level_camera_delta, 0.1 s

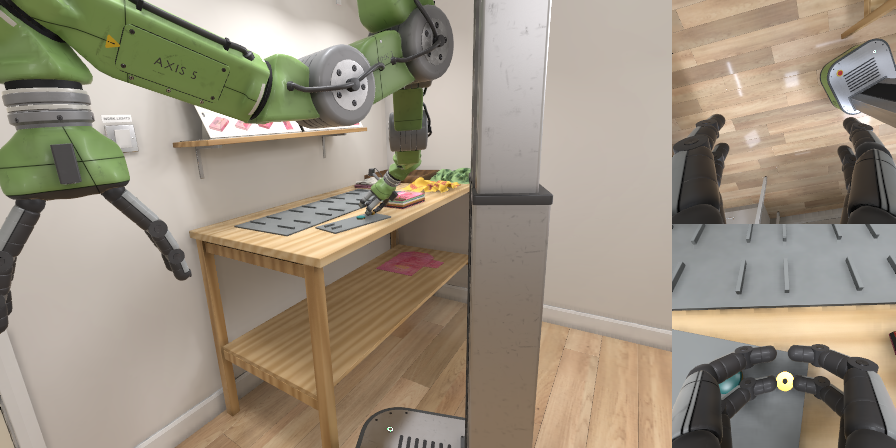R 97 302 1323, -52 74 42, 62 0 78, 10, tips 19 -14 130, 18 12 130, -18 17 131, -18 -16 131. L -243 129 327, 0 100 0, 80 0 61, 126, tips 18 74 147, 18 -74 147, -18 -74 147, -18 74 147. Base. Camera 324, -2 25 97, 100 7 0

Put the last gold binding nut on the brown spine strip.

R501490499500500500503t500500501i500502501m500498499r500502500 L500500500 B500500500
